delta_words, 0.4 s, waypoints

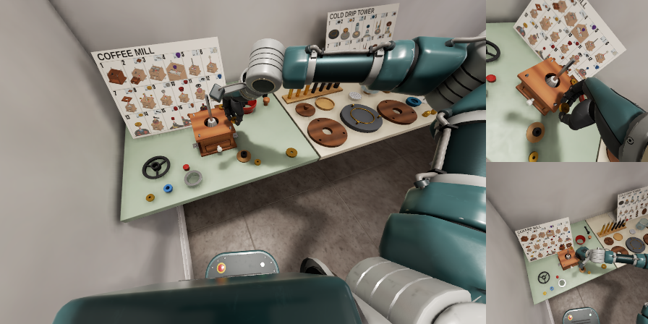R -27 361 397, 0 100 -1, -56 1 83, 16, tips 15 31 124, 24 61 125, 6 62 125, -10 43 56, -22 42 51. Base. Camera 514, 0 84 54, 100 0 0

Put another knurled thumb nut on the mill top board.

R left 18 down 19 away 7 tipaway 0 close 15t502516495i498491497m499492496r500500500l501499500 B500500500
